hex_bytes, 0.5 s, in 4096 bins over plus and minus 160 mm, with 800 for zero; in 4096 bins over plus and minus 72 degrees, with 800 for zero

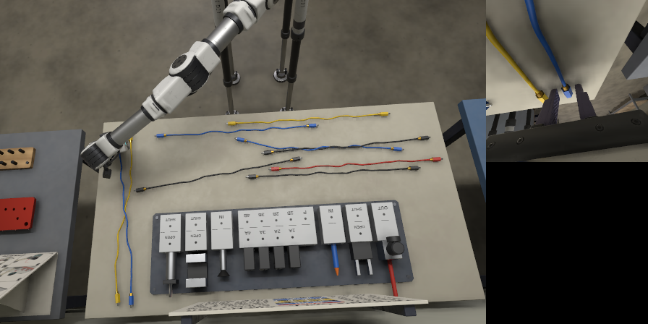R -492 1094 469, -11 82 56, -98 0 -18, 28. Base. Camera 1110, -4 94 33, 100 4 0

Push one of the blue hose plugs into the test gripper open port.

8008008008007FC800FFF800800800
